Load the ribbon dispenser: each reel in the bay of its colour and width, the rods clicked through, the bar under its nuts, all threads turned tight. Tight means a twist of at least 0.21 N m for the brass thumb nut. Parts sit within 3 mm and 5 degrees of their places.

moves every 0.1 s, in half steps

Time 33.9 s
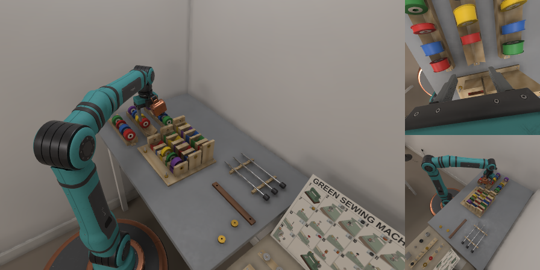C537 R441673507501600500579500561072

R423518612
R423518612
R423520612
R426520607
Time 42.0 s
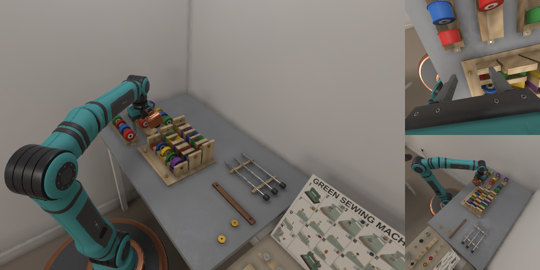C537 R437675486501600500579499562072

R399518550
R413518542
R428518535
R448518524
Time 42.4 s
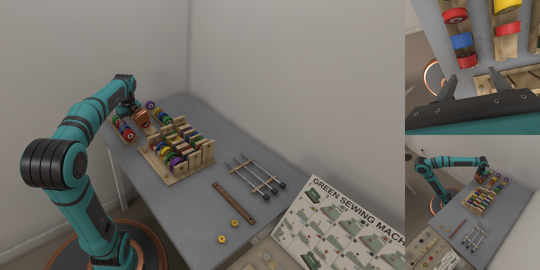C537 R422678493501600500579499562072

R470518513
R486514503
hold
hold
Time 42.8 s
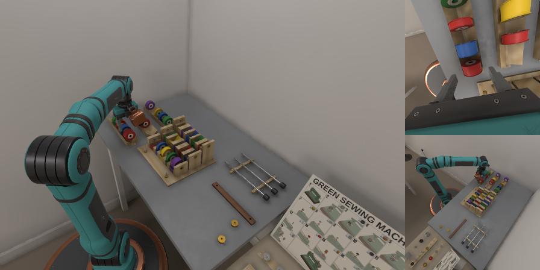C537 R418681495500600500579500562072

R498500498
hold
hold
R499510496
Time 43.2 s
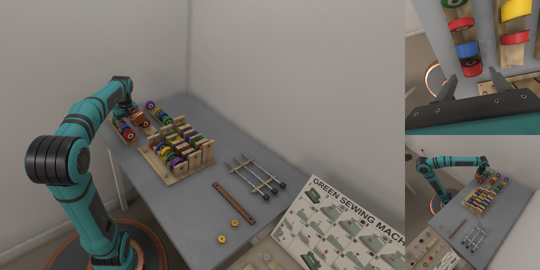C537 R418681495500600500579500562072

R499524496
R499542496
R498554498
R498548498
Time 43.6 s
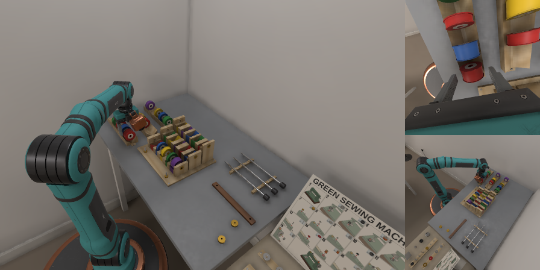C537 R418689495500600500579500562072

R498536498
hold
hold
hold
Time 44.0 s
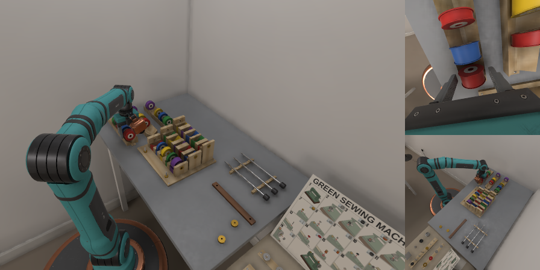C537 R418692495500600500579500562072

R499498496500500500476
hold
hold
R498498498
R498496498
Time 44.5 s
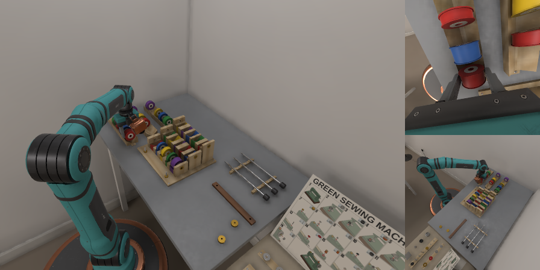C537 R418692495500600500579500562055

R498486498
R500470498500500500490
R500442498
R505418495
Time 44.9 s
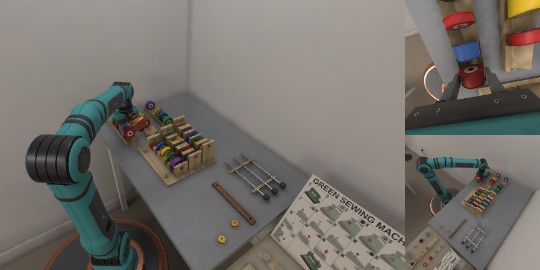C537 R418688495500600500579500562055

R530406487
R560412474
R592432463
R611454454
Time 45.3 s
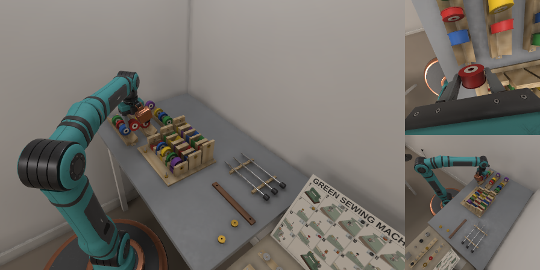C537 R426674492499600500579500562055

R622476452
R626490451
R620506452
R605522458
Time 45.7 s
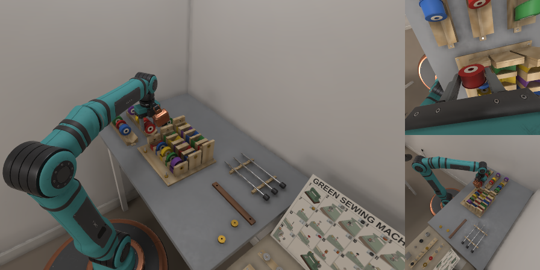C537 R449672483499600500579501562055

R571542469
R537554483
R513550493
R503538497
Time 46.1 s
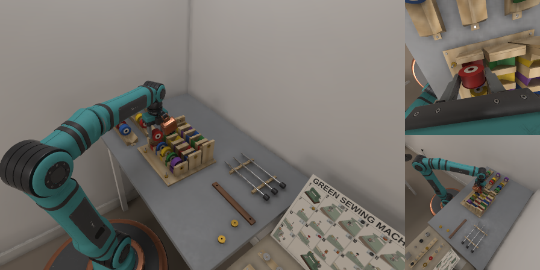C537 R456680481500600500579500562055

hold
R500508498
hold
hold
hold
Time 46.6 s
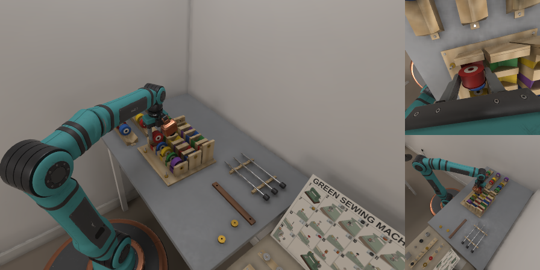C537 R456682481500600500579500562055

R498510498
R498524498
R498536500
R498538500
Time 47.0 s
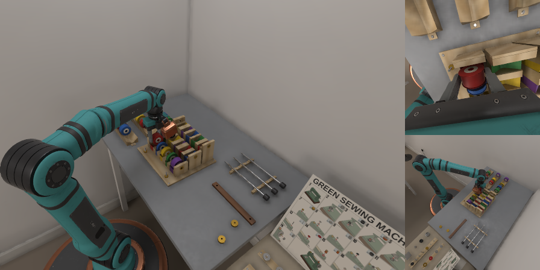C537 R456686481500600500579500562055

R498534498
R498524498
R500514498
hold
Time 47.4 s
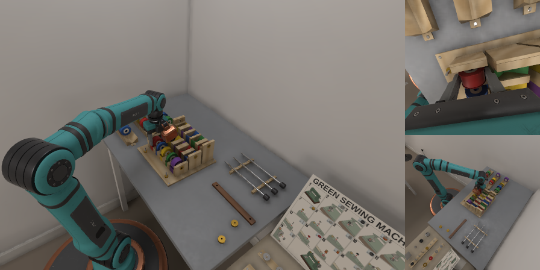C537 R456690481500600500579500562055

hold
hold
R498498498500500500510
R498498498500500500506
hold
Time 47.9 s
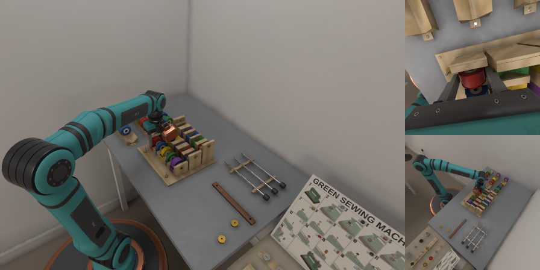C537 R456690481500600500579500562061

hold
R500492498
R500482498
R500460498
R498434498
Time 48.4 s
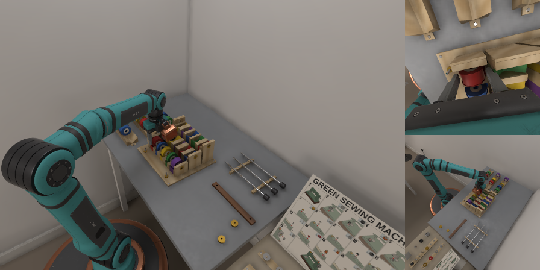C537 R456688481500600500579500562061

R497410507
R498394517
R499406539498500498500
R499436566495500497500
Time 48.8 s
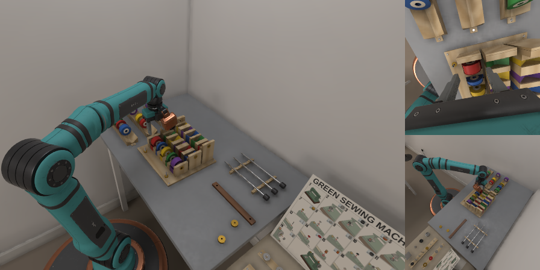C537 R456672483500600500579500562061

R497474593495500495500
R497502612495500495500
R495516622495500495511
R496522626495500495500
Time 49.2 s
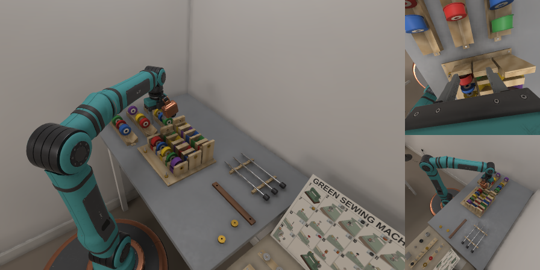C537 R456670501503600496579500562067

R496524626495500495500
R496524626495500495500
R495524624495500495500
R497522624495500495500
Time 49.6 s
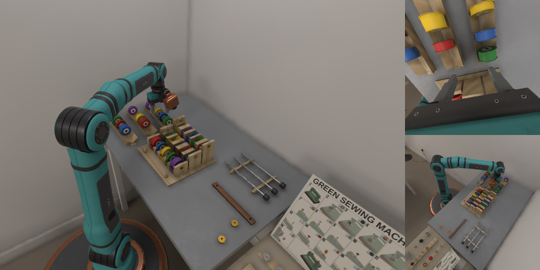C537 R456674522506600492579500562072

R498524609495500495500
R498524591
R496524563497500497500
R497520533
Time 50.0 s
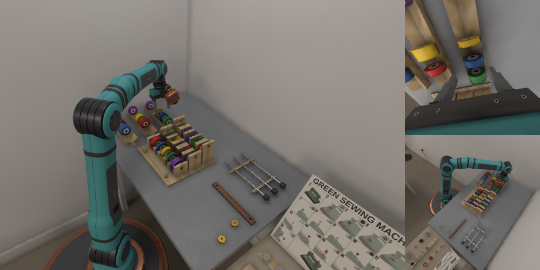C537 R456678538508599489579500562072

R499514513
hold
hold
hold
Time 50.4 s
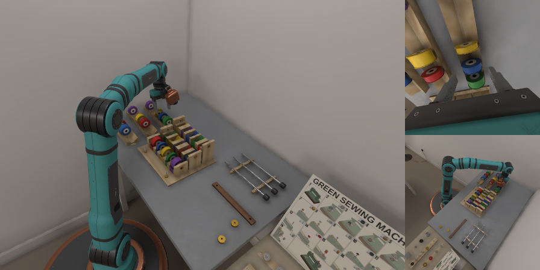C537 R456681541509599489579500562072

R497510497
R497524497
R497542497
R499552496
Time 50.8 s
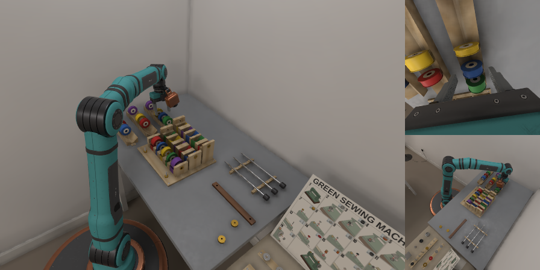C537 R455685541509599489579500562072

R500546498
R500534498
hold
hold
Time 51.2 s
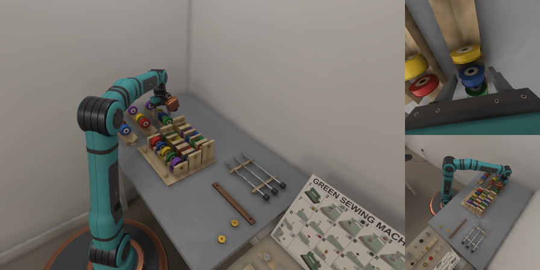C537 R456692541509599489579500562072

hold
R497498497500500502476
hold
hold
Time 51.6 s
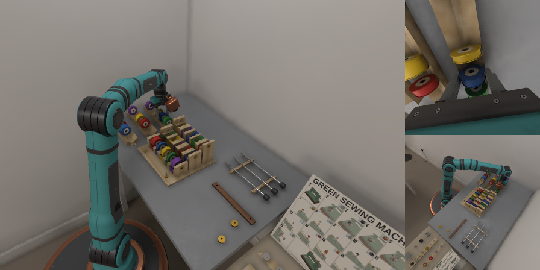C537 R455692541508599489579500562055

hold
R500496498
R500486498
R500472498502500500490
R499442496
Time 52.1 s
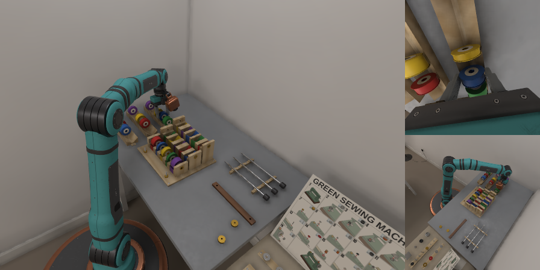C537 R455690541508599489579501562055

R499416496
R503392487
R511382475
R525388449
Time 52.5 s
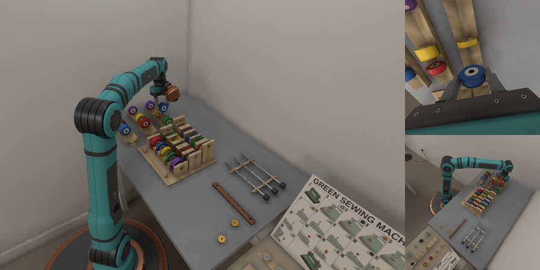C537 R456675539508599490579500562055

R538404424
R549428401
R555452389498500498500
R557472382
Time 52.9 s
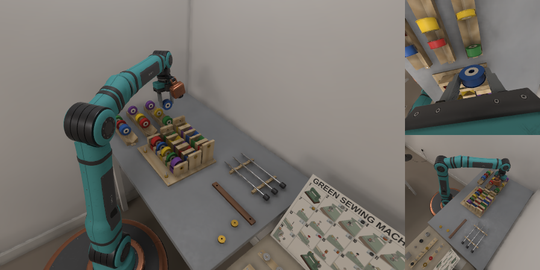C537 R465661523508599490579500562055

R559486380
R560498378
R562506377
R560512378
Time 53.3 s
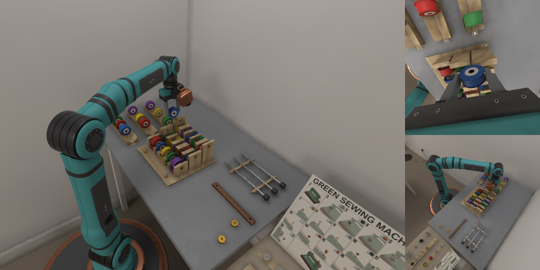C537 R475661503508599489579500562055

R561514379
R561518379
R561520379
R561522379
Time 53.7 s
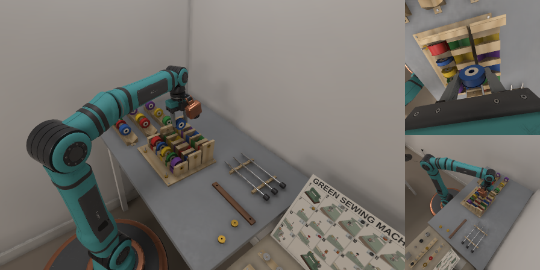C537 R486664483508599489579500562055

R561522379
R559524380
R556528387
R548532405
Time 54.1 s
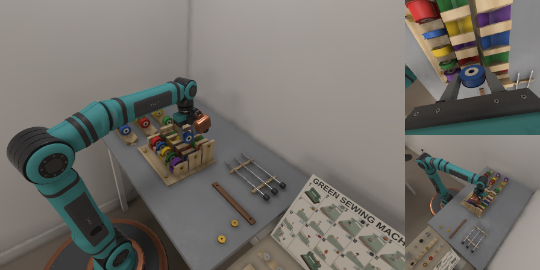C537 R496669463508599490579500562055

R536534426
R521530456
R509524477
R503514493
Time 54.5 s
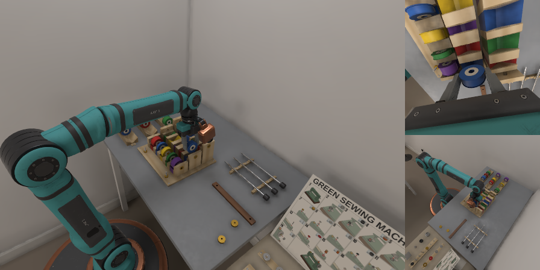C537 R499674456508599489579500562055

R500506498
hold
hold
R498510498
R498522498
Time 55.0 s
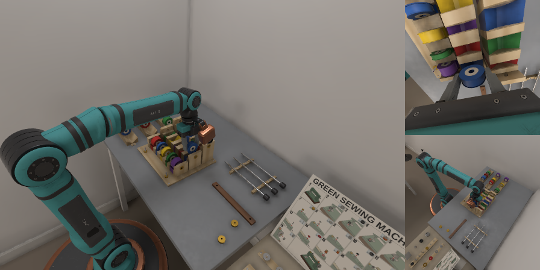C537 R499675456509599489579500562055

R498534500
R498538500
R498534500
R498526498
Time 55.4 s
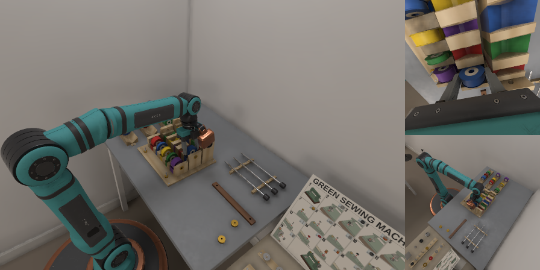C537 R499681456508599489579500562055

hold
hold
hold
hold
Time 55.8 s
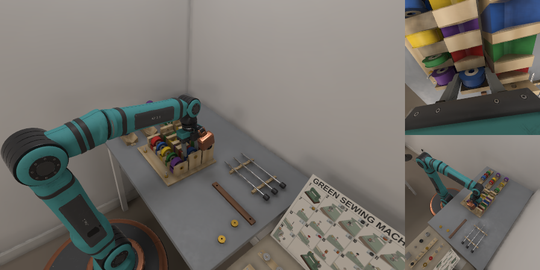C537 R499683456509599489579500562055

R500498498500500500510
R500498498500500500506
hold
hold
R498492498
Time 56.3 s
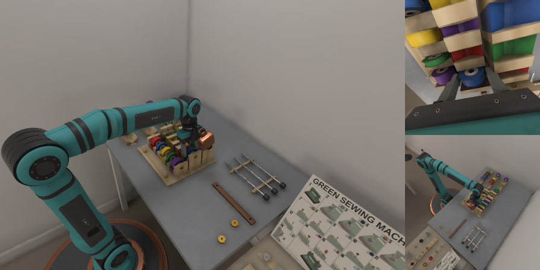C537 R499683456508599489579500562061

R498482498
R496460501
R495434503
R481418517
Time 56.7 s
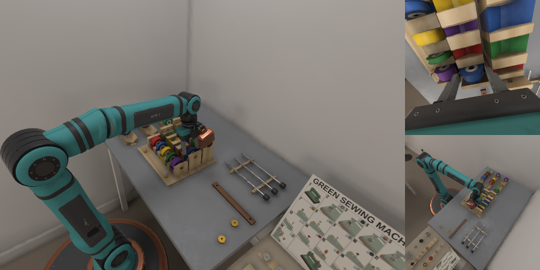C537 R499680456508599489579500562061

R459416538
R434434562502500502500
R418456580
R408480591505500505500
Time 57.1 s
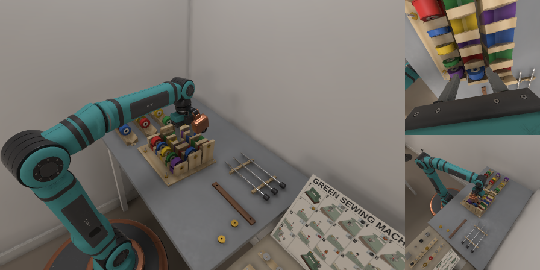C537 R491666465509599490579500562061

R402496594507500505500
R401508596508500506500
R401514594508500506500
R402518594506500507511
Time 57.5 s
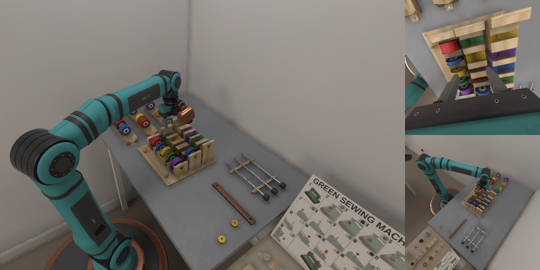C537 R475666481506600493579499562061

R402522594506500507500
R402526594505500505500
R402528594507500505500
R402528594508500506500
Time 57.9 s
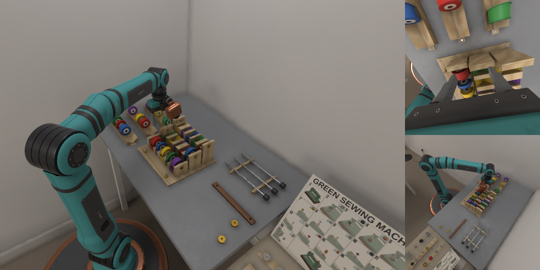C537 R459671497504600495579500562072

R404528594508500506500
R404528592508500506500
R406530591
R414530581505500505500
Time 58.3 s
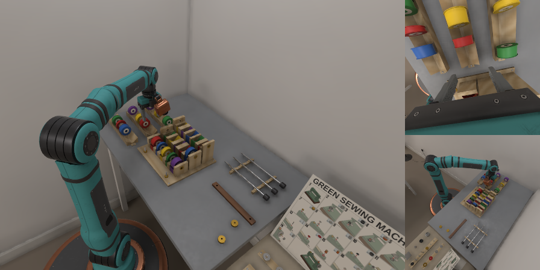C537 R443675513502600499579500561072

R428528570
R448524549
R467520528
R484514512
